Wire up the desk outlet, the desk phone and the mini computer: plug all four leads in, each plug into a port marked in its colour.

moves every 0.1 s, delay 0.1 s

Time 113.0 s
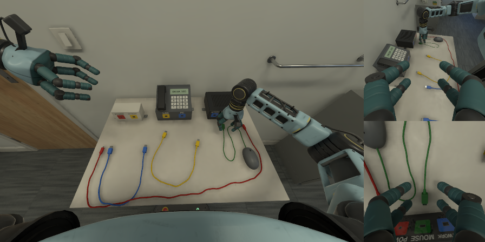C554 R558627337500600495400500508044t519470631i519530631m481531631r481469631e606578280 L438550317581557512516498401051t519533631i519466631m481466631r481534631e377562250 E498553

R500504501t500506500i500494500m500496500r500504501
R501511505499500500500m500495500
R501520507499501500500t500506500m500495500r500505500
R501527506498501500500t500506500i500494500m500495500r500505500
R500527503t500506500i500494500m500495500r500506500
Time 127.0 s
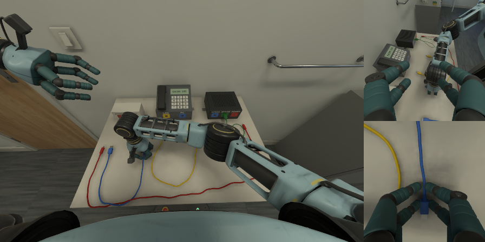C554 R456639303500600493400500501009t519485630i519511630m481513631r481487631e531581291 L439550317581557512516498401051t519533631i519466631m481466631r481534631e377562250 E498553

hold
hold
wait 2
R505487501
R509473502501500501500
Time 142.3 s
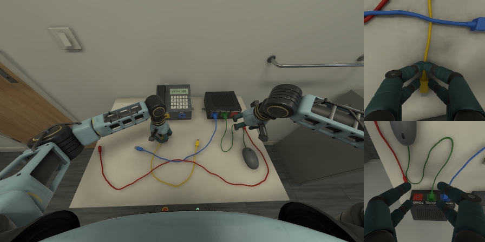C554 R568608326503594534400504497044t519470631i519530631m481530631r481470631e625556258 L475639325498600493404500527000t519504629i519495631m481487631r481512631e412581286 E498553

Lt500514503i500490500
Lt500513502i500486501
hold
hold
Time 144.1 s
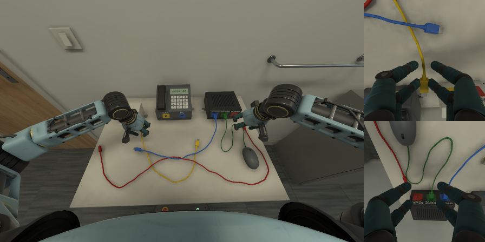C554 R568607326503594534400504497044t519470631i519530631m481530631r481470631e625556259 L449623326502598519400501508020t519518631i519482631m481487631r481512631e389572270 E498553

L455517521475491501500
L469520521483494500500e514501518
L483516515492497500500
L492509508
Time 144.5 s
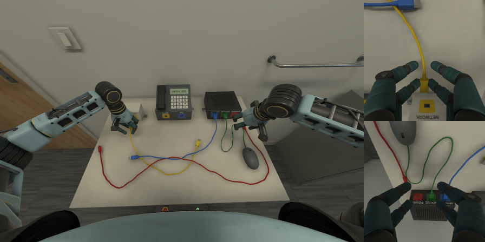C554 R568608326503594534400504497044t519470631i519530631m481530631r481470631e625556258 L435628332501600493400501497020t519518631i519482631m481487631r481512631e390571272 E498553

hold
hold
hold
hold
L500500509
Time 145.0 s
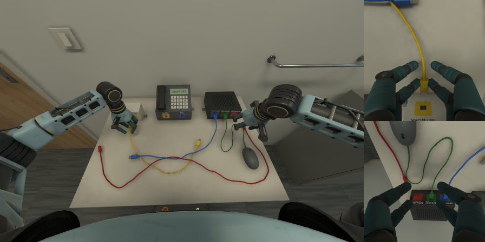C554 R568608326503594534400504497044t519470631i519530631m481530631r481470631e625556258 L433630333500600492400500497020t519518631i519482631m481487631r481512631e391571273 E498553

L501500517501499500500
L501500522
L501500520
L500500516
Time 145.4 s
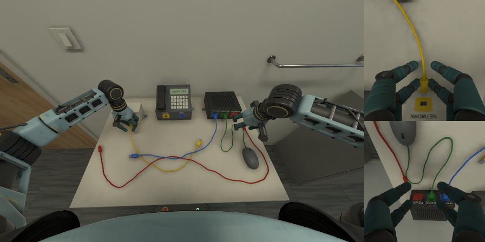C554 R568608326503594534400504497044t519470631i519530631m481530631r481470631e625556258 L434630337501600492400500496020t519518631i519482631m481487631r481512631e393572276 E498553

L499500512
L499499510
L499499509
hold
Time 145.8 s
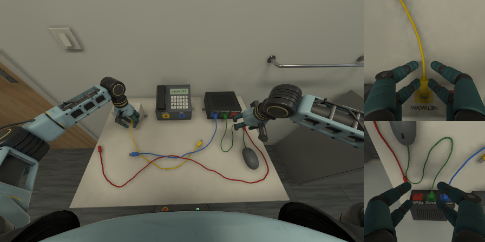C554 R568608326503594534400504497044t519470631i519530631m481530631r481470631e625556258 L433630342500600493400500496020t519518631i519482631m481487631r481512631e396572279 E498553

hold
hold
hold
hold
L499500503
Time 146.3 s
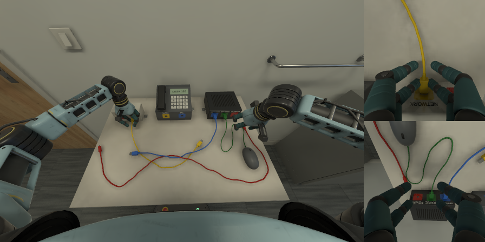C554 R568608326503594534400504497044t519470631i519530631m481530631r481470631e625556258 L433630344500600493400500496020t519518631i519482631m481487631r481512631e397572280 E498553

L499500506
L499499509
L499499510
hold
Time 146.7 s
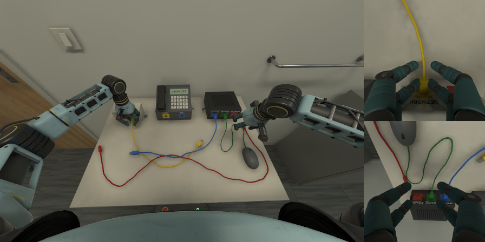C554 R568608326503594534400504497044t519470631i519530631m481530631r481470631e625556259 L433630346500600493400500496020t519518631i519482631m481487631r481512631e398572281 E498553

hold
L499500506
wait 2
L499500502
L499500498
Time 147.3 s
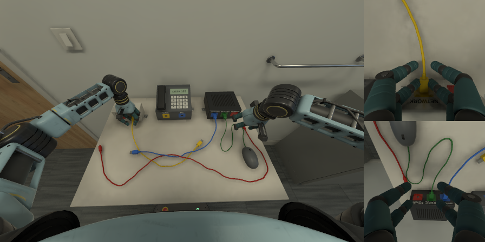C554 R568608327503594534400504497044t519470631i519530631m481530631r481470631e625556260 L433630347500600492400500496020t519518631i519482631m481487631r481512631e399572283 E498553

L500500497
L500500496501500500500
hold
hold
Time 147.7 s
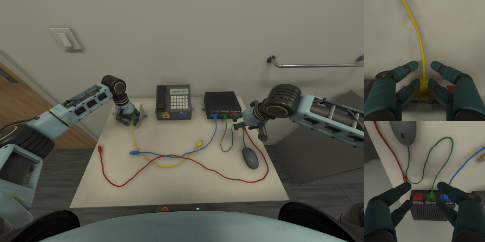C554 R568608326503594534400504497044t519470631i519530631m481530631r481470631e625556259 L433630345500600493400500496020t519518631i519482631m481487631r481512631e398572281 E498553

hold
hold
L500500498m500533479r500467479
L500498498m500501500r500501500
L500487495t500502500i500498500m500498500r500502500
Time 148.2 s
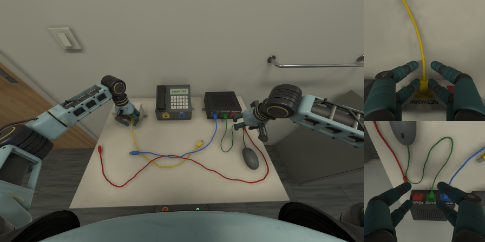C554 R568608326503594534400504497044t519470631i519530631m481530631r481470631e625556258 L433630345500600494400500496020t519518631i519482631m481487631r481513631e398572280 E498553

L502476490502502500500t500505500i500495500m500496500r500504500
L516469481511505501500t500503500i500496500m500497499
L532473473521509501500m500494500r500506500
L545483470531511500500
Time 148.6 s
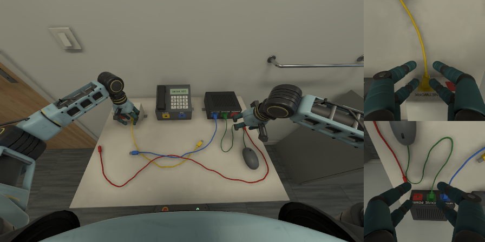C554 R568608326503594534400504497044t519470631i519530631m481530631r481470631e625556258 L436623342499600499400499499028t519522631i519478631m481483631r481517631e395570278 E498553

L550493471536513498500
L553500473538515496500
L556503473537517495500
L563503472528520494500
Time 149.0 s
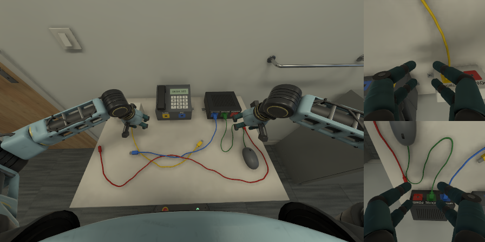C554 R568608326503594534400504497044t519470631i519530631m481530631r481470631e625556258 L451621334502593538401497513028t519522631i519478631m481479631r481521631e388571270 E498553

L569502471518522495500e512517507
L572501472507524497500
L572500474499524500500
L569499476488522506500
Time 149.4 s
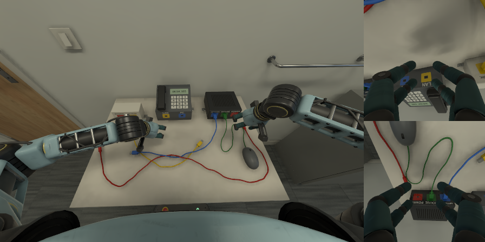C554 R568608326503594534400504497044t519470631i519530631m481530631r481470631e625556259 L473621326517583553406497535028t519522631i519478631m481479631r481522631e391576270 E498553

L565498478478520511500
L560497480470518516500
L557496481467516519500
L559499481468515520500
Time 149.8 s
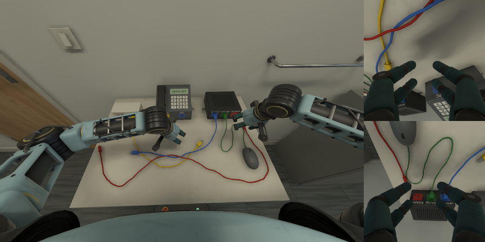C554 R568608326503594534400504497044t519470631i519530631m481530631r481470631e625556258 L494621319516595528417497555028t519522631i519478631m481479631r481522631e408579285 E498553

L561504479472513520500
L554512480481510514500
L541519483490506508500
L523517489
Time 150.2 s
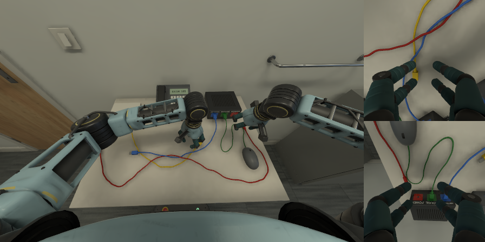C554 R567608326503594534400504497044t519470631i519530631m481530631r481470631e624556258 L512624313497600498426499567028t519522631i519478631m481479631r481522631e437577296 E498553

L510511494499501500500
hold
hold
hold
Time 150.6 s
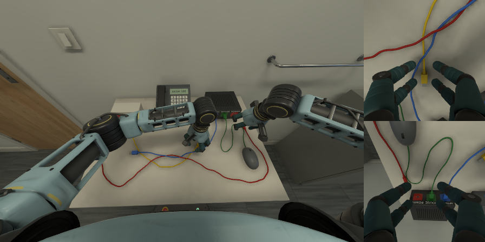C554 R567608326503594534400504497044t519470631i519530631m481530631r481470631e625556258 L516627311496600496427500568028t519522631i519478631m481479631r481522631e444578295 E498553

hold
L501503502498500502500
L503506505495499505500
L506510507492499508500
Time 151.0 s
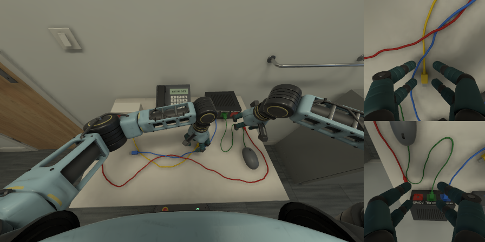C554 R567608326503594534400504497044t519470631i519530631m481530631r481470631e625556258 L517628311495600495427500568028t519522631i519478631m481479631r481522631e445578295 E498553

L507513508490499510500
L505516505490499509500
L503518503492499507500
L500516501
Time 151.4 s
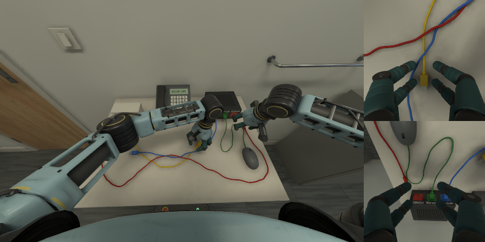C554 R567608326503594534400504497044t519470631i519530631m481530631r481470631e624556258 L518632314485597484426500567028t519522631i519478631m481479631r481522631e454577294 E498553

L499512500499499502500
L495507502500495501500
L491503505500490500500
L487501508500486500500
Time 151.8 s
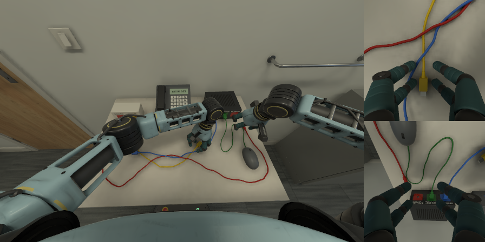C554 R567608326503594534400504497044t519470631i519530631m481530631r481470631e625556258 L518636314483597480424500565028t519522631i519478631m481479631r481522631e458578293 E498553

L485500509501484499500
L485501508505485497500
L487501506508487495500
L490501503508492496500
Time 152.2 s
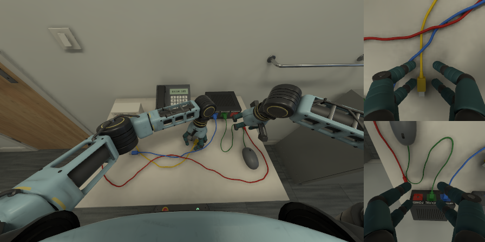C554 R567608326503594534400504497044t519470631i519530631m481530631r481470631e625556258 L514637317488597480414500551028t519522631i519478631m481478631r481522631e453579294 E498553

hold
hold
hold
hold
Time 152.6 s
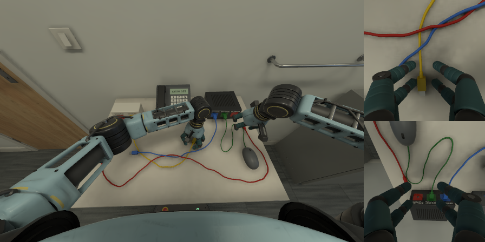C554 R567608326503594534400504497044t519470631i519530631m481530631r481470631e625556258 L513637318491599485412499547028t519522631i519478631m481478631r481522631e448580294 E498553

L499500499
L499500498501499499500t500495500i500506500m500505500r500494500
L500501498504498498500
L501502497506497497500t500495500i500506500m500505500r500494500
L502503496508497496500t500495500i500506500m500505500r500494500e488502499
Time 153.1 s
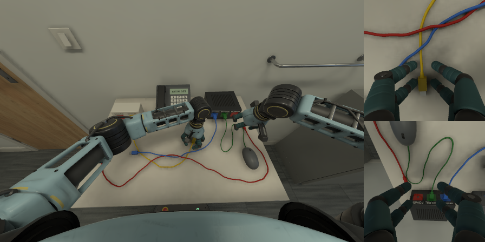C554 R567608326503594534400504497044t519470631i519530631m481530631r481470631e625556258 L513637318492599486411499546021t519518631i519481631m481481631r481518631e447581294 E498553

L502503495507497496500t500495500i500506500m500505500r500494500e490501500
Lt500495500i500506500m500506500r500499500
Lt500495500i500506500m500500499
L499501498t500495500i500506500m500500499
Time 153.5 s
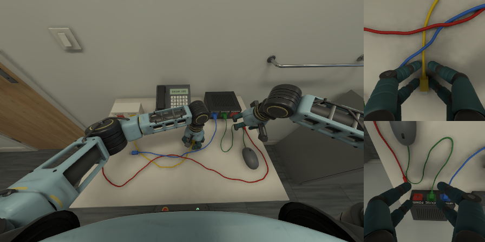C554 R567608326503594534400504497044t519470631i519530631m481530631r481470631e625556258 L514638317496600494410499543009t519513631i519488631m481485632r481515632e444581294 E498553

L499501499t500495500i500506500
Lt500495500
Lt500495498i500508496m500509497r500489496
Lt500482490i500528482m500529485r500469484
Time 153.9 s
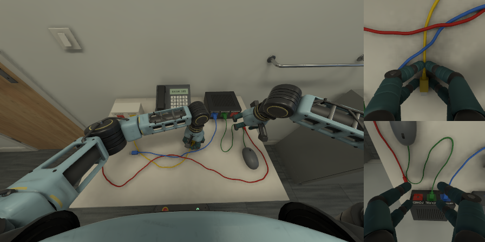C554 R567608326503594534400504497044t519470631i519530631m481530631r481470631e625556258 L514638317497600494410499543000t519507631i519493632m481484631r481515632e443581294 E498553

Lt500470477i500544460m500546465r500453463
Lt500464467i500548442m500552447r500449445
Lt500465469i500547444
Lt500467471i500547443
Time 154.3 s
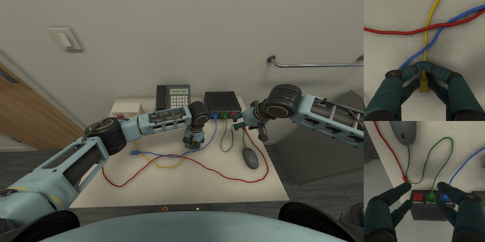C554 R567608326503594534400504497044t519470631i519530631m481530631r481470631e625556258 L514639317496600494410499543000t519503629i519495631m481486631r481512631e443581294 E498553

Lr500450446
hold
hold
Lm500550448
Lt500472479i500545452
Lt500501499i500521485
Lt500515503i500487500
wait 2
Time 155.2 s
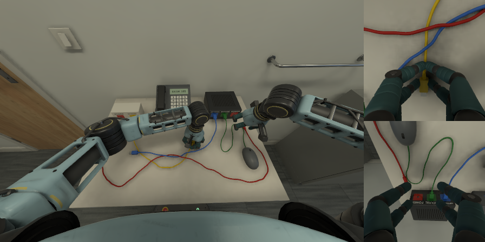C554 R567608326503594534400504497044t519470631i519530631m481530631r481470631e625556258 L514639317496600494410499543000t519509630i519496629m481487631r481512631e443581294 E498553

hold
hold
hold
hold
hold
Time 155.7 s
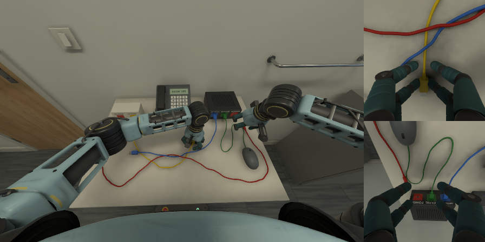C554 R567608326503594534400504497044t519470631i519530631m481530631r481470631e625556258 L514639317496600494410499543020t519518631i519482631m481487631r481512631e443581294 E498553

L498487500
L495474501501499499500
L486461503508495494500
L476457506514489488500
L460464510518483486500
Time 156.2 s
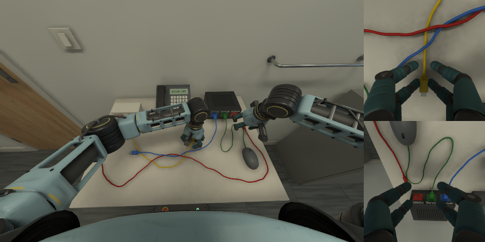C554 R567608326503594534400504497044t519470631i519530631m481530631r481470631e625556258 L512632317498600496409500542020t519518631i519482631m481487631r481512631e441580294 E498553

L448475514517478487500
L439488519508476493500
L438497523496475500500
L443505529483477506500
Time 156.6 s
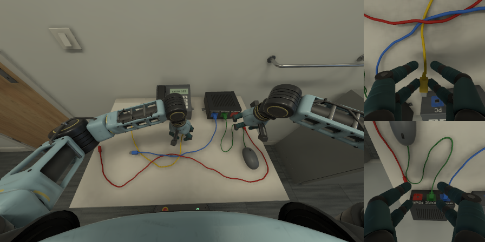C554 R567608326503594534400504497044t519470631i519530631m481530631r481470631e625556258 L499623322511598515403507522020t519518631i519482631m481487631r481512631e420579291 E498553

L452510532475481510500
L464516532478486508500
L476519527485491506500
L486515518
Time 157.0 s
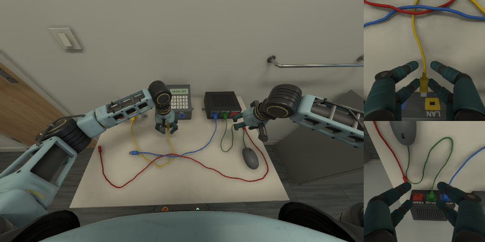C554 R568608326503594534400504497044t519470631i519530631m481530631r481470631e625556258 L482626331502600495400502499020t519518631i519482631m481487631r481512631e418578291 E498553

hold
L497503502500500500500
hold
hold
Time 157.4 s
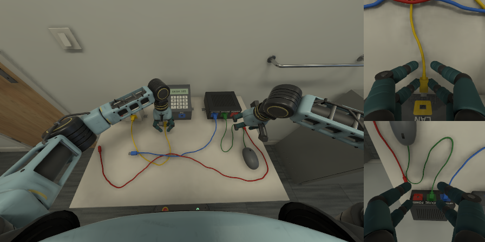C554 R568608326503594534400504497044t519470631i519530631m481530631r481470631e625556258 L478630336500599489400499494020t519518631i519482631m481487631r481512631e420577292 E498553

hold
L499500507502501500500
L499500515503502500500
L499500519
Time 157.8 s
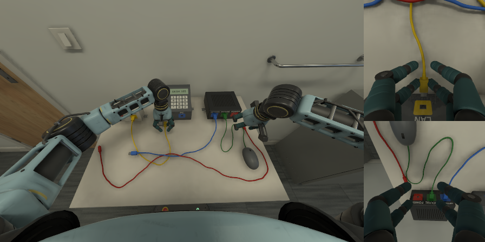C554 R568608326503594534400504497044t519470631i519530631m481530631r481470631e625556258 L478630337500599490400500495020t519518631i519482631m481487631r481512631e420578292 E498553

L499499517
L499499513
L499499511
L499499510
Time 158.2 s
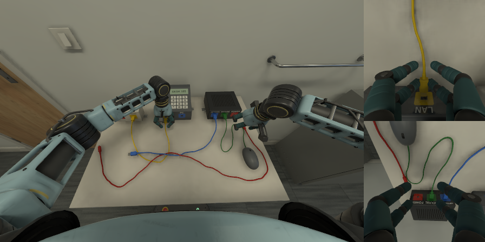C554 R568608326503594534400504497044t519470631i519530631m481530631r481470631e625556258 L478630343500600491400500496020t519518631i519482631m481487631r481512631e423576293 E498553

L499499509
hold
hold
L499500502
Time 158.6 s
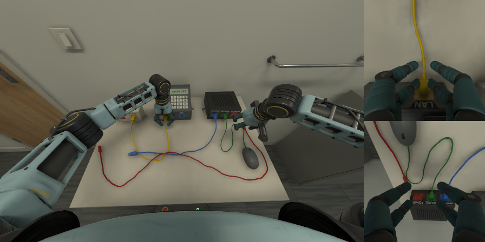C554 R568608326503594534400504497044t519470631i519530631m481530631r481470631e625556258 L478630346500600491400499496020t519518631i519482631m481487630r481512631e426576295 E498553

hold
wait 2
L499500503
L499500506
L499500509
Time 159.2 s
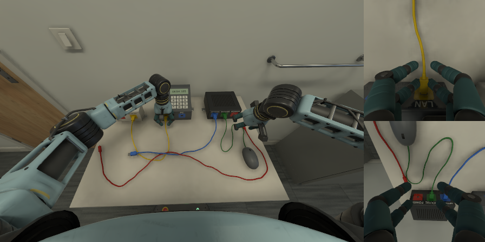C554 R568608326503594534400504497044t519470631i519530631m481530631r481470631e625556259 L478630346500600491400499496020t519518631i519482631m481487631r481512631e426576295 E498553

L499499510
L499500509
hold
hold
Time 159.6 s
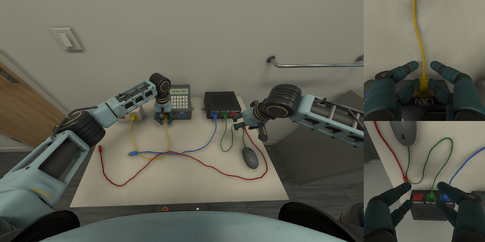C554 R568608326503594534400504497044t519470631i519530631m481530631r481470631e625556259 L478630348500600491400499497020t519518631i519482631m481487630r481512631e428575296 E498553

hold
L499500502
L499500498
L499500497
